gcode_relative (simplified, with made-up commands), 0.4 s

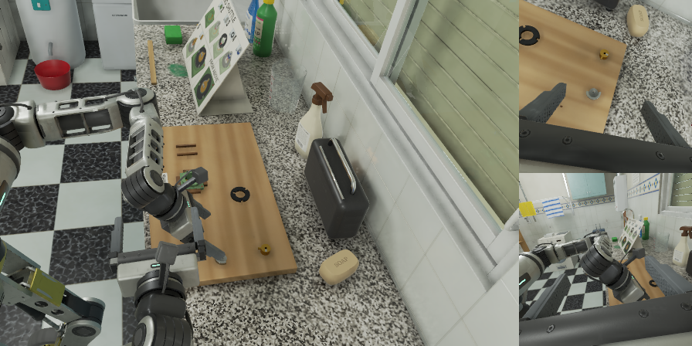R 416 -106 1227, -11 99 -7, 99 11 8, 110. L 510 12 1036, 62 8 -78, 24 -97 9, 110. Base. Camera 481 -556 1798, 14 70 -70, 99 -8 11

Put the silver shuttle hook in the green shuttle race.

T2 G91 G1 X11.7 Y6.8 Z-7.2 A4.9 B-5.1 C5.8 S110.0
